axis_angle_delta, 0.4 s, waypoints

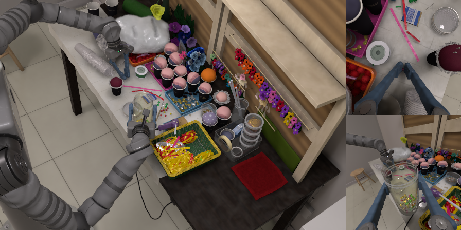R 547 38 946, 37 87 -31, 92 -39 0, 77. L 586 389 766, 15 -34 -93, -91 -41 0, 5. Camera 182 -908 2234, 28 54 -79, 92 -38 7

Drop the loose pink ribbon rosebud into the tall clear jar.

right position: 0.0 0.1 -0.1; rotation: -0.17 -0.07 -0.98 0.5; gripper: 6.8
left position: 0.0 0.0 1.4; gripper: 0.3
